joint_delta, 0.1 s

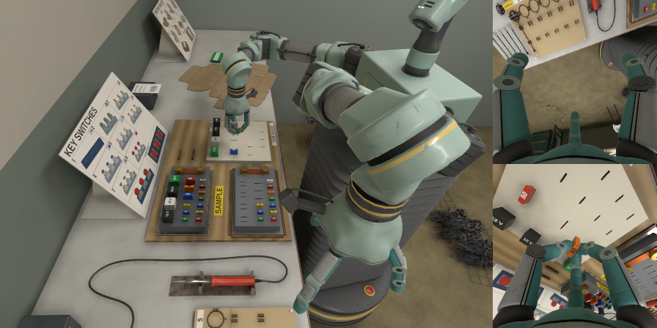R joints 82 48 -78 114 -134 121 110, 454 -230 98, 0 0 -100, -8 100 0, 2, tips 0 -12 145, 4 6 144, -5 6 144. L joints 114 -9 75 86 -59 -141 61, 430 438 354, 0 0 -100, 0 -100 0, 142, tips 0 82 147, 71 -41 147, -71 -41 147. Torso joints 306. Base. Camera 617 605 754, -17 -69 -70, -98 21 4

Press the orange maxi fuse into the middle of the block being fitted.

R536447460509533473307546t500536471i464475455m536477456 B500500500
